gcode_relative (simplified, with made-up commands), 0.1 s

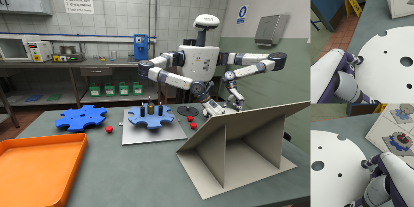R 562 -91 4, -15 27 -95, 87 49 0, 64, tips 15 -7 124, 16 99 125, 6 45 62, -10 43 56, -22 42 51. L 457 90 3, 16 -27 -95, -87 -50 0, 64, tips 16 7 125, 16 -100 126, 6 -45 63, -10 -43 56, -22 -42 51. Base. Camera 1154 -556 420, -88 17 -44, 17 98 3

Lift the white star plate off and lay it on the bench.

T1 G91 G1 X0.0 Y-0.1 Z7.1 A0.0 B0.0 C0.0 S72.1
T1 M100 (thumb) 0.0 -1.7 -0.5
T1 M100 (index) -0.5 2.6 -1.0
T1 M100 (middle) 0.0 -0.5 3.0
T1 M100 (ring) 0.1 -0.6 1.7
T1 M100 (little) -0.2 -0.5 1.5
T2 G91 G1 X0.0 Y0.1 Z7.4 A0.0 B0.0 C0.0 S69.3
T2 M100 (thumb) 0.0 1.7 -0.5
T2 M100 (index) 0.0 -1.3 -0.6
T2 M100 (middle) 0.0 1.0 3.5
T2 M100 (ring) 0.1 1.1 2.1
T2 M100 (little) -0.2 0.5 1.5
